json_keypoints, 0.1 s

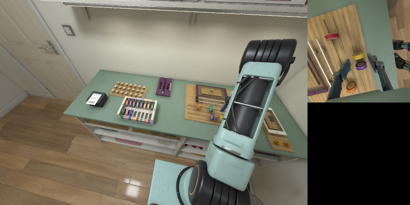R 519 -251 896, -1 0 -100, -100 1 1, 66. Base. Camera -6 151 1563, 62 13 -78, 20 -98 0
{"arm": {"points": [520.2, -250.8, 1015.9, 562.1, -251.2, 895.6, 476.3, -250.1, 896.3]}, "base": [0.0, 0.0, 0.000]}

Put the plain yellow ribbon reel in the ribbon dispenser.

{"arm": {"points": [521.3, -251.4, 1005.9, 563.3, -252.0, 885.6, 477.5, -250.9, 886.2]}, "base": [0.1, 0.0, 0.000]}
